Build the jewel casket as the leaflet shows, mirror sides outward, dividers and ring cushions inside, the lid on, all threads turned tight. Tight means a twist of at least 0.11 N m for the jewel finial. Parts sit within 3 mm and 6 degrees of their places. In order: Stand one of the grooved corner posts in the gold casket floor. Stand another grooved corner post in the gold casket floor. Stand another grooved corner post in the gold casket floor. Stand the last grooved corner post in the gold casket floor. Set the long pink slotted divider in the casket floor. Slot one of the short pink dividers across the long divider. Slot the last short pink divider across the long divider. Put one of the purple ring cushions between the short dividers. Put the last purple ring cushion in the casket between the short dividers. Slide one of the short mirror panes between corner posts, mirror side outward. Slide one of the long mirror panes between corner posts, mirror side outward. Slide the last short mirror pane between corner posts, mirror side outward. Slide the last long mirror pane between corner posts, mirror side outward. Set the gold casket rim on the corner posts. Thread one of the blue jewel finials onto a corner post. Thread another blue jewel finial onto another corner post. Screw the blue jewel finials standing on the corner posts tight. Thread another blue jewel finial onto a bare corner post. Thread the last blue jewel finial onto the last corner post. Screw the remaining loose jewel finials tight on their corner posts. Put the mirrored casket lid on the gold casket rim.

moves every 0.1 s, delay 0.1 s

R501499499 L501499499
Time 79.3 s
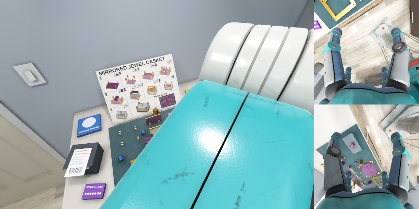C544 R610587333500600500420500439126t500427623i572500623m500572623r428500623e680546322 L517573274501600500580500560126t500573623i573500623m500427623r427500623e479534214

B503500505
B511500517
R499499500 B522501535
L497500501 B531502551
R495500501 B537503561
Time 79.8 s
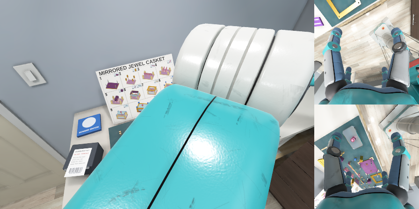C544 R593587340500600500426500433126t500427623i572500623m500572623r428500623e664546335 L506573273501600500575500567126t500573623i573500623m500427623r427500623e473534210

L499499499 B541504565
B543506558
B541508547
B535509535
B526511517
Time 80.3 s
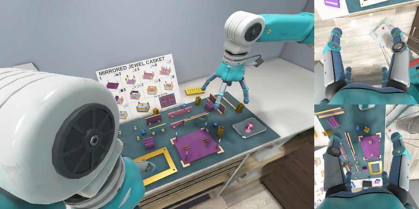C544 R542588351501600500446500416126t500427623i572500623m500572623r428500623e612546365 L476573263501600500554499584126t500573623i573500623m500427623r427500623e462534193

R505497499 L504497500 B516512499
B508513481
B506513474
R502499500 B509512471
B513511458
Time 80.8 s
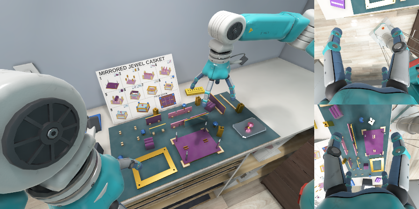C544 R540587354500600500446500416126t500427623i572500623m500572623r428500623e610546367 L473573267501600500555500584126t500573623i573500623m500427623r427500623e458534197

B517510439
R503499501 L502499502 B520509425
B522507415
R501499500 L500499501 B525504406
B527502402
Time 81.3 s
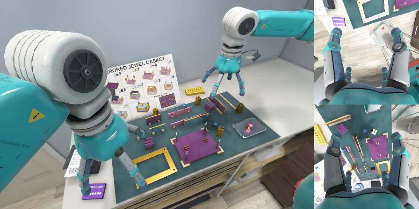C544 R560587364500600500428501431126t500427623i572500623m500572623r428500623e628546362 L475573295501600500573500569126t500573623i573500623m500427623r427500623e446534226

B529499402
L501499500 B529496407
B529493415
B527490431
B524487451
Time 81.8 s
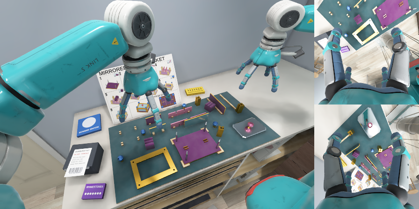C544 R592587367500600500410500457126t500427623i572500623m500572623r428500623e659546342 L490573328501600499591500542126t500573623i573500623m500427623r427500623e440534277

R499499500 L499499499 B520485471
R498498499 B516483480
B511481492
B505480504
R500498498 L499498497
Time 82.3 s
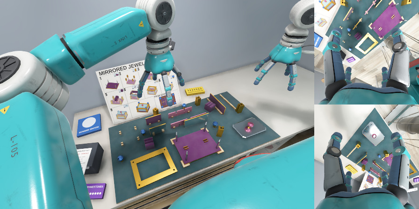C544 R602588370500600500406500467126t500427623i572500623m500572623r428500623e665546337 L496573343501600499595500532126t500573623i573500623m500427623r427500623e441534297

hold
hold
hold
hold
hold
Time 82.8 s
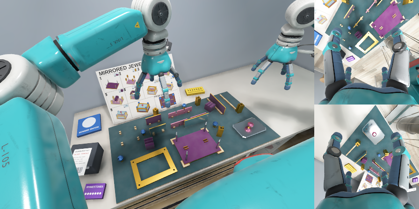C544 R600587370500600500406500466126t500427623i572500623m500572623r428500623e663546339 L494573341501600499594500534126t500573623i573500623m500427623r427500623e440534295

hold
hold
R500500499 L500500499 B500500500
R500505499e500509501 L500505499e500508501
R501512499e500518501 L501512499e500517502
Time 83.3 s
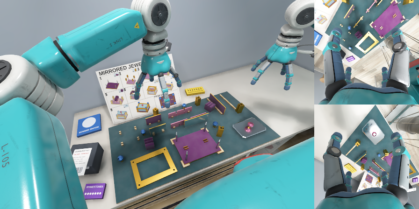C544 R600589370500600500406500466126t500427623i572500623m500572623r428500623e664547339 L494574341501600500594499534126t500573623i573500623m500427623r427500623e440535295

R501519499e500525502 L500519499e499523502
R500523500e500525501 L500523500e499524502
R500523500e500524501 L500522500e499524502
R500519499e500523501 L501520499e499523502
R500516499e500520501 L501516499e500519502
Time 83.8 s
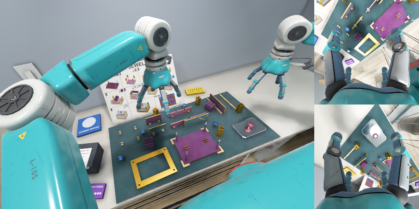C544 R600601370501600500406500466126t500427623i572500623m500572623r428500623e664560339 L494586341501600499594500534126t500573623i573500623m500427623r427500623e439548296

R500518499e500521501 L500518499e499521502
R501515499e500519501 L500515499e499519501
R501517499e500521501 L501517499e499520501
R500520499e500524502 L501520499e499524502
R500520499e500525502 L500519499e499525503
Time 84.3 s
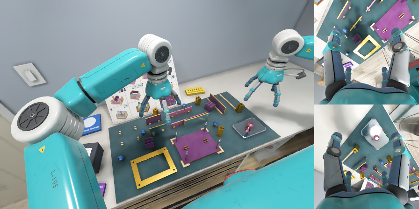C544 R600611370501600500406500466126t500427623i572500623m500572623r428500623e664572340 L494597341501600499594500534126t500573623i573500623m500427623r427500623e439560297

R500513499e500521502 L500513499e499520502
R501505499e499514501 L501506498e501511502
L501500498e500503500
L500498499e500500500
R500499499 Le499502500
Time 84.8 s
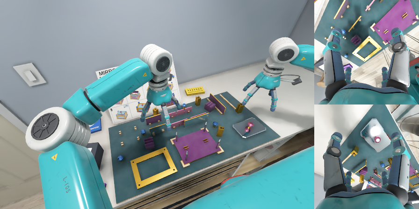C544 R600615370500600500406500466126t500427623i572500623m500572623r428500623e664577341 L494600341501600500594500534126t500573623i573500623m500427623r427500623e439565298

hold
Rt500502500i499500500m500499500r501500500 Lt500498500i498500500m500502500r502500500
R499495504500493500500t500510500i490500500m500490500r510500500 L499495506500502500500t500490500i490500500m500510500r510500500e504493501
R497489511500482500500t500512500i488500500m500488500r512500500 L496489517500506500500t500488500i488500500m500512500r512500500e508484501
R495493520500469500500t500511500i489500500m500489500r511500500e490496508 L491491534501512501500t500489500i489500500m500511500r511500500e516480505
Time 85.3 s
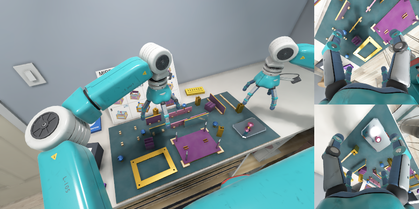C544 R599613373501600500411500454115t500436624i564500624m500564624r436500624e662578342 L493599345501600499595499530115t500564624i564500624m500436624r436500624e440562298

R494503526500458500500t500507499i490500499m500490499r510500499e487499509 L487498548502518501500t500492500i489500500m500511500r511500500e523490512
R494514526501452500500t500506500i489500500m500489500r511500500 L485507556503523501500t500494500i489500500m500511500r511500500e528503517
R495521522501449501500t500505500i489500500m500489500r511500500 L484515557504527501500t500495500i489500500m500511500r511500500
R497526515500449501500t500506500i488500500m500488500r512500500 L485523554504528501500t500495500i489500500m500511500r511500500
R498530509500450500500t500507500i489500500m500489500r511500500 L487533547504528500500t500494500i489500500m500511500r511500500
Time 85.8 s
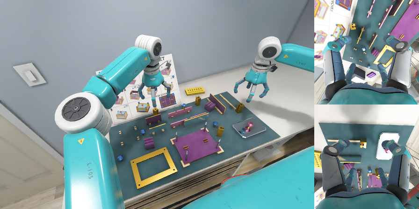C544 R597623385500600499486499401086t500447623i547500623m500547623r453500623e656582346 L486606376501600504598500483087t500553624i547500623m500453623r453500623e456563306

R499530505501458500500t500508500i489500500m500489500r511500500 L490544537504527500500t500492500i489500500m500511500r511500500
R499525502501469500500t500508500i488500500m500488500r512500500 L492553527504524500500t500492500i488500500m500512500r512500500
R500516499501482500500t500508500i488500500m500488500r512500500 L495548515503518500500t500491500i488500500m500512500r512500500
R500506499500493500500t500509500i487500500m500487500r513500500 L498537506502512500500t500491500i487500500m500513500r513500500
Rt500512500i494500500m500494500r506500500 L500521502501507500500t500488500i488500500m500512500r512500500
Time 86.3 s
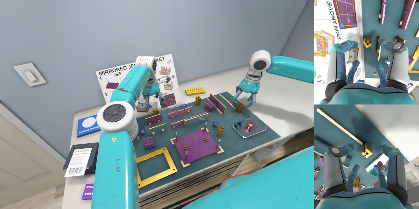C544 R597633387500600500526500403060t500459623i532500624m500532624r468500624e656587346 L484628386504600508588500452060t500541624i532500624m500468624r468500624e466577311

Rt500512500i494500500m500494500r506500500 L501508500t500488500i494500500m500506500r506500500
Rt500512500 Lt500487499i495500499m500505499r505500499
Rt500505498i489500497m500489497r511500497 Lt500497499i495500498m500505498r505500498
Rt500500499i498500500m500498500r502500500 Lt500490496i482500493m500518493r518500493
Rt500505499i493500498m500493498r507500498 Lt500495500i499500500m500501500r501500500
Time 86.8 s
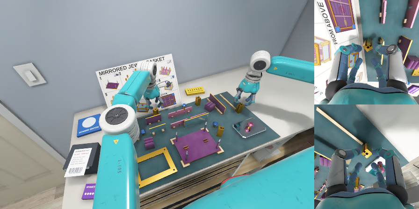C544 R596633387500600500525500403037t500472622i522500622m500522622r478500622e656587347 L484631387505600508586500450035t500527622i520500622m500480622r480500622e467578311

R501498499t500514496i484500493m500484493r516500493 Lt500491497i490500496m500510496r510500496
R501497499t500499501i503500501m500503501r497500501 L500497498t500503502i508500503m500492503r492500503
Rt500498501 Lt500501501
R500498499 Lt500502502
Rt500499501i506500501m500506501r494500501
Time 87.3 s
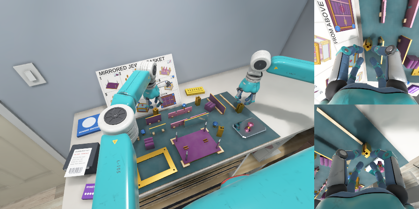C544 R597632386500600500525500403035t500475623i523500623m500523623r477500623e656587346 L484630386505600508586500450032t500524623i522500623m500478623r478500623e466578311

hold
R500501499
R501509499501499500500
R501517500t500505500i495500500m500495500r505500500
R501519500
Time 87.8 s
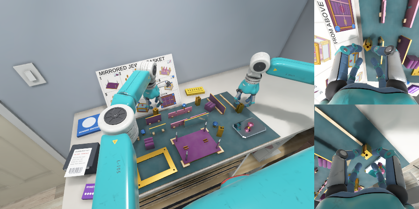C544 R597636387500600500526500403037t500475623i525500623m500525623r475500623e656588346 L484630386505600508586500450033t500523623i523500623m500477623r477500623e466578311

R500516499t500505500
R500508499t500505500i495500500m500495500r505500500
Rt500505500i495500500m500495500r505500500
Rt500505500i495500500m500495500r505500500
Rt500505500i495500500m500495500r505500500
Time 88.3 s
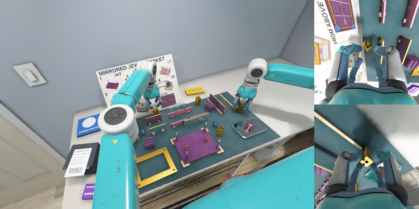C544 R597641387500600500526500403020t500484623i517500623m500517623r483500623e656590346 L484630386505600508586500450033t500523623i523500623m500477623r477500623e466578311

Rt500505500i495500500m500495500r505500500
Rt500500499i499500500m500500499r503500500
Rt500505497i493500496m500493496r507500496
Rt500510494i485500492m500485492r514500492
Rt500515492i480500488m500479489r519500488
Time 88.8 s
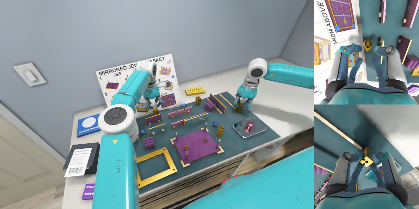C544 R597641387500600500526500403017t500485623i516500623m500516623r485500623e656590346 L484630386505600508586500450033t500523623i523500623m500477623r477500623e466578311

Rt500514493m500481490
R500496499r518500490
R500488499t500513493
R499477497
R494465491
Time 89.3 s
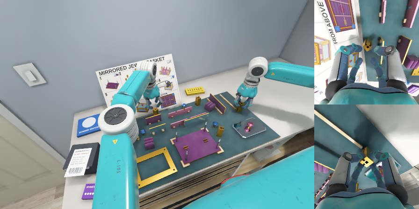C544 R596636386500600500526500403016t500486623i515500622m500515622r486500622e656588346 L484630386505600508586500450033t500523623i523500623m500477623r477500623e466578311

R487459483500499500500
R479460472
R472467462499499500500
R467475457499498500500e483482509
R464482454500498500500e477483511
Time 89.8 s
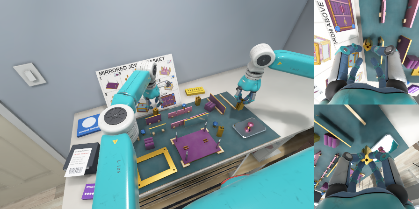C544 R582618369501600500529500404016t500486623i515500622m500515622r486500622e651580350 L484630386505600508586500450033t500523623i523500623m500477623r477500623e466578311

R464486452500498500500e473489512
R464491451499498500500e470486512
R463492452499498500500e464486512 Le501498501
R463495452499498500500
R464498452
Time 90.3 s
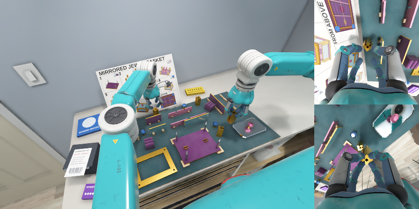C544 R563614346501600500532500405016t500486623i515500622m500515622r486500622e633574357 L484631386504600508586500450033t500523623i523500623m500477623r477500623e466578311

R468500457500499501500
R476505466
R485508479500499500500
R493505491
hold
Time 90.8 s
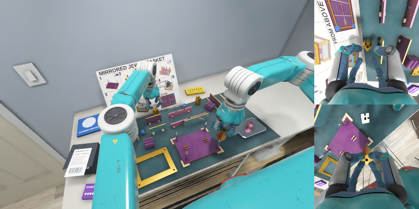C544 R551617332501600500533500406016t500486623i515500622m500515622r486500622e616575360 L484631386505600508586500450033t500523623i523500623m500477623r477500623e466578311

hold
hold
R501500499500501500500
R501501500500502500500
R501502500
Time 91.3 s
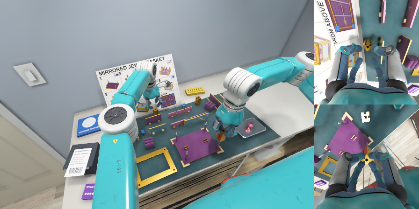C544 R551618332501600500532500405016t500486623i515500622m500515622r486500622e617575360 L484630386505600508586500450033t500523623i523500623m500477623r477500623e466578311

R500502500
R500503499
R500503499
hold
hold
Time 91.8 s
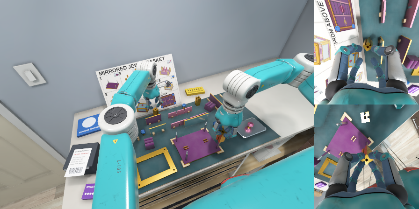C544 R551620332501600500532500405016t500486623i515500622m500515622r486500622e617576360 L484630386505600508586500450033t500523623i523500623m500477623r477500623e466578311

R501507499
R501515499
R501519499
R500519499
R500519499
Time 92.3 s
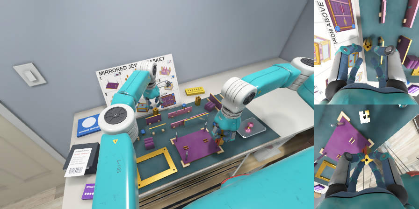C544 R551627332501600500532500405016t500486623i515500622m500515622r486500622e617581360 L484630386505600508586500450033t500523623i523500623m500477623r477500623e466578311

R500519499
R500518499
R500515499
R500508499
R500502499
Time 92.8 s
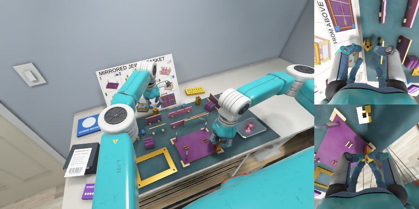C544 R551636332501600500532500405016t500486623i515500622m500515622r486500622e617587360 L484630386505600508586500450033t500523623i523500623m500477623r477500623e466578311

hold
hold
Rt500507497i491500496m500490496r509500496
R500499499t500499500i499500500m500499500r501500500
Rt500498500i501500500m500501500r499500500
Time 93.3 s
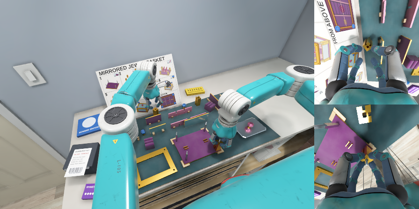C544 R551636332501600500532500405018t500484623i516500623m500516623r485500623e617587360 L484630386505600508586500450033t500523623i523500623m500477623r477500623e466578311

Rt500497500i502500500m500503500r497500500
Rt500497500i503500500m500504500r496500500
Rt500495500i505500500m500506500r494500500
R501498499i506500500m500504500
R501497499t500497500i504500500m500503500
